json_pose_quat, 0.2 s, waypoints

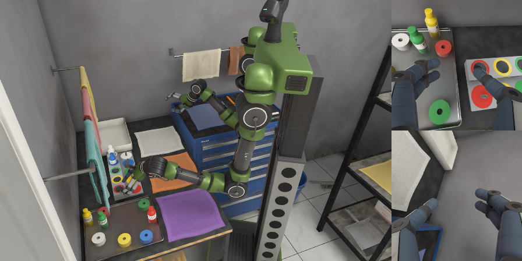R 537 -339 231, 91 -19 -37, 36 -8 93, 60, tips 0 -39 146, 12 38 147, -12 38 147. L 615 257 129, 66 24 -71, 34 -94 1, 54, tips 0 36 146, 12 -35 147, -12 -35 147. Base. Camera 134 1126 1104, 14 -81 -58, -99 -17 0
{"right": {"position": [0.537, -0.339, 0.231], "rotation": [0.434, 0.646, 0.520, 0.353], "gripper": 0.060, "thumb": [0.000, -0.039, 0.146], "index": [0.012, 0.038, 0.147], "middle": [-0.012, 0.038, 0.147]}, "left": {"position": [0.615, 0.257, 0.129], "rotation": [0.063, -0.910, -0.163, -0.376], "gripper": 0.054, "thumb": [0.000, 0.036, 0.146], "index": [0.012, -0.035, 0.147], "middle": [-0.012, -0.035, 0.147]}, "base": [0.000, 0.000, 0.000]}

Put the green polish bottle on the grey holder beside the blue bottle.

{"right": {"position": [0.538, -0.339, 0.232], "rotation": [0.432, 0.646, 0.521, 0.353], "thumb": [0.000, -0.038, 0.145]}, "left": {"position": [0.614, 0.318, 0.119], "rotation": [0.089, -0.896, -0.226, -0.371], "gripper": 0.055, "thumb": [0.000, 0.036, 0.145], "index": [0.012, -0.034, 0.147], "middle": [-0.012, -0.035, 0.146]}}
